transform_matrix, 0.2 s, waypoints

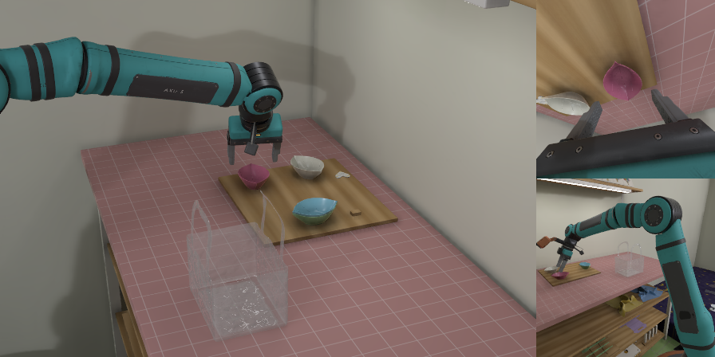R 872 31 81, 20 41 -89, -90 44 0, 87. Camera 53 -1253 790, 50 74 -45, 83 -56 0
matrix: -0.388 -0.900 0.200 0.872 -0.801 0.436 0.411 0.031 -0.457 -0.001 -0.890 0.081; gripper: 0.087

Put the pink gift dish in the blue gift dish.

matrix: -0.384 -0.902 0.198 0.872 -0.803 0.432 0.411 0.030 -0.456 -0.001 -0.890 0.058; gripper: 0.085
